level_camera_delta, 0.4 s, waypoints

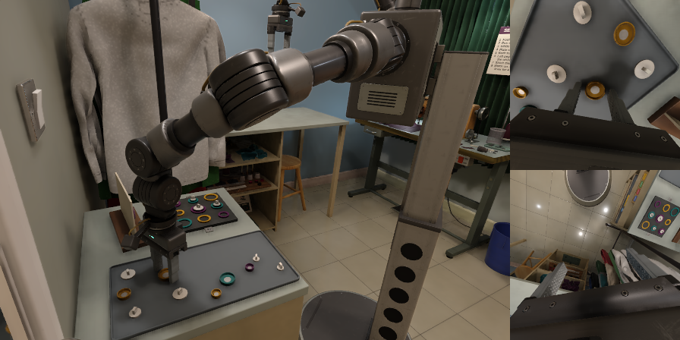R 88 16 1169, 0 100 0, -52 0 -86, 110. L -191 482 541, 0 100 0, -78 0 62, 49. Base. Camera 504, 1 38 92, 100 -3 0

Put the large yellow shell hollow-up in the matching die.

R500500500 L500500500500500500482 B500500500
